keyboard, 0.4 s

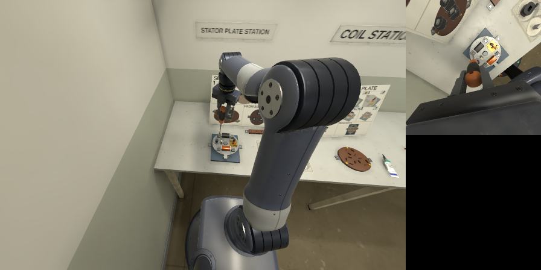R 98 449 485, 0 100 -1, 83 -1 -56, 31. Base. Head 6 53. Camera 1531, 0 80 61, 100 0 0

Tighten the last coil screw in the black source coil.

> d1 q50 x31
